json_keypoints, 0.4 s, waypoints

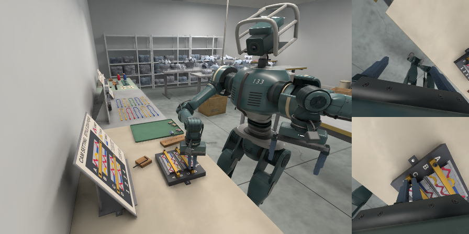R 449 27 60, 0 0 -100, 83 -55 0, 9. L 297 349 232, 0 0 -100, 39 -92 0, 110. Base. Camera 839 556 574, -46 -80 -38, -86 50 0
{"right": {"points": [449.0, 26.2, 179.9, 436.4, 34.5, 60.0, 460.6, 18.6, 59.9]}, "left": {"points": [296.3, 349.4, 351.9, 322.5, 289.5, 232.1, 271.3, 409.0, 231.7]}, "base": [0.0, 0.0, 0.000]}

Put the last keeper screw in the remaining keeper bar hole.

{"right": {"points": [449.6, 24.9, 179.9, 449.7, 35.3, 59.9, 450.3, 15.3, 59.9]}, "left": {"points": [296.7, 349.3, 352.3, 322.8, 289.5, 232.5, 271.6, 409.0, 232.2]}, "base": [0.2, -0.2, 0.000]}
